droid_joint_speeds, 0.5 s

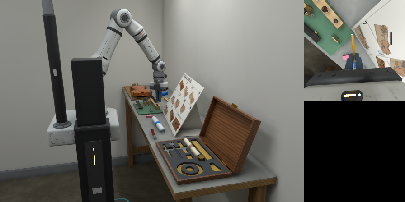R joints 69 24 122 1 35 -36, 218 -406 107, 1 1 -100, -55 -83 -1, 7. Torso joints 551. Base. Camera -1338 -75 582, 94 -17 -29, -18 -98 -1

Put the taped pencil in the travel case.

[0.54, -0.15, 0.26, -0.01, -0.11, -0.82, 1.00, 0.000, 0.000, 0.000, 0.000]
